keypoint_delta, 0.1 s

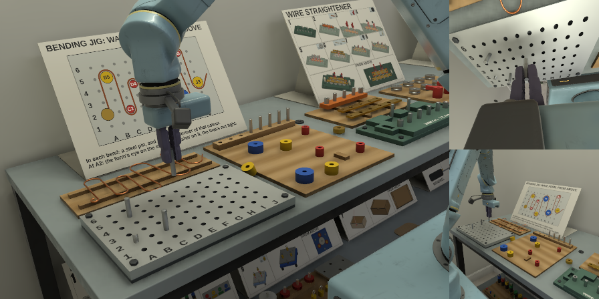R -107 263 662, 1 100 0, 80 -1 60, 7. Camera 368, -2 37 93, 100 6 0

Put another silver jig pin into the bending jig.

R487517469506499504495500496
